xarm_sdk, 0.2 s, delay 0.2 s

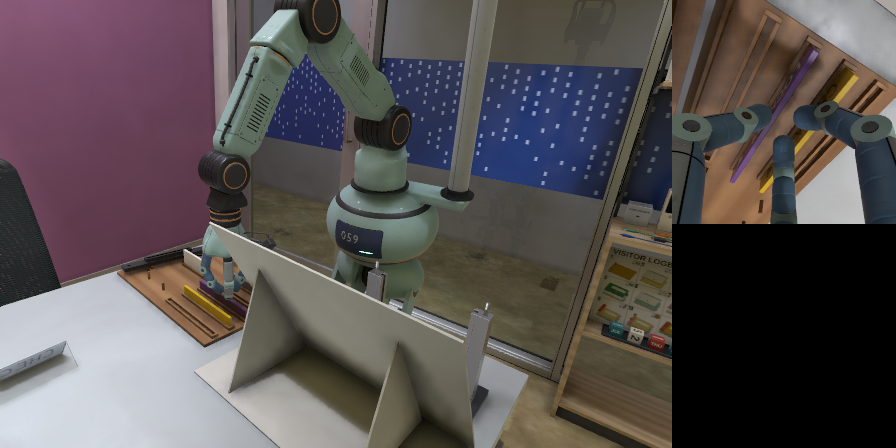R 461 -92 60, 0 0 -100, 98 -18 0, 20, tips 0 -19 145, 15 8 144, -15 8 144. Base. Camera 994 461 491, -82 -47 -34, -52 85 7
arm.set_servo_cartesian([460.7, -92.5, 59.8, -179.8, 0.1, 79.4])
arm.set_gripper_position(117)
arm.move_thumb(0.0, -19.2, 145.0)
arm.move_index(14.9, 8.5, 144.2)
arm.move_middle(-14.8, 8.3, 144.1)
base.move(0.0, 0.0, 0.0)

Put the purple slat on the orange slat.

arm.set_servo_cartesian([460.7, -91.8, 35.0, -180.0, 0.1, 79.4])
arm.set_gripper_position(75)
arm.move_thumb(0.0, -17.6, 145.0)
arm.move_index(13.7, 7.5, 144.5)
arm.move_middle(-13.5, 7.4, 144.4)
